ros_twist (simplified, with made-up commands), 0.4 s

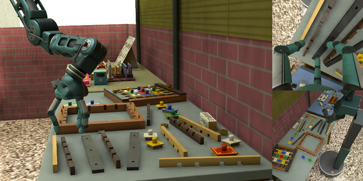R 291 -384 110, 0 0 -100, 100 8 0, 68, tips 0 -49 153, 34 19 153, -33 19 153. Base. Camera 272 -1560 438, 18 97 -19, 98 -19 -3

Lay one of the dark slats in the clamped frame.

twist: {linear: {x: -0.041, y: 0.058, z: -0.102}, angular: {x: 0.01, y: 0.00, z: 0.02}}
gripper: {position: 0.041}
thumb: {thumb_x: 0.000, thumb_y: 0.043, thumb_z: -0.002}
index: {index_x: -0.013, index_y: -0.008, index_z: -0.002}
middle: {middle_x: 0.013, middle_y: -0.008, middle_z: -0.002}
cmd_vel: {linear: {x: 0.000, y: 0.000}, angular: {z: 0.000}}
